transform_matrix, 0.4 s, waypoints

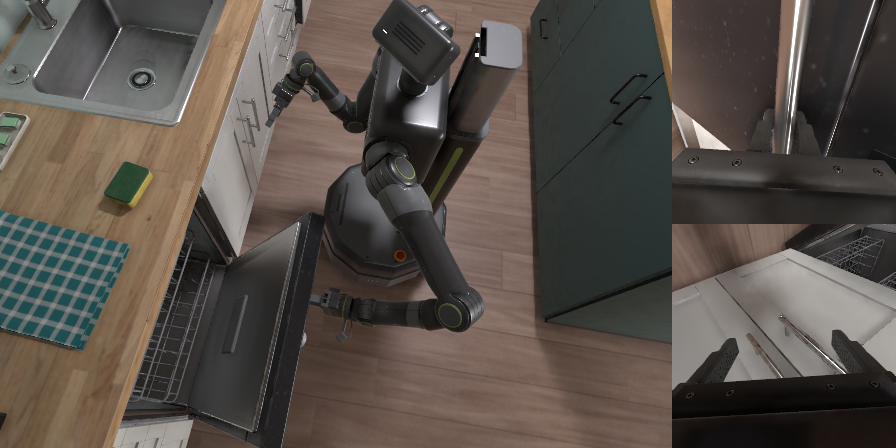R 463 -97 622, 42 51 -75, 0 83 56, 110. L 251 489 576, 99 -7 -14, 14 0 99, 22. Camera 162 771 1795, 2 -40 -92, -99 -16 5
right matrix: -0.908 -0.002 0.420 0.463 0.236 0.825 0.513 -0.097 -0.347 0.565 -0.749 0.622; gripper: 0.110
left matrix: 0.073 0.136 0.988 0.251 0.997 0.002 -0.074 0.489 -0.012 0.991 -0.135 0.576; gripper: 0.022

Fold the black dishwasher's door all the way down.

right matrix: -0.908 -0.002 0.418 0.463 0.232 0.829 0.508 -0.097 -0.348 0.559 -0.753 0.622
left matrix: 0.063 0.160 0.985 0.176 0.998 0.003 -0.064 0.490 -0.014 0.987 -0.160 0.511; gripper: 0.000
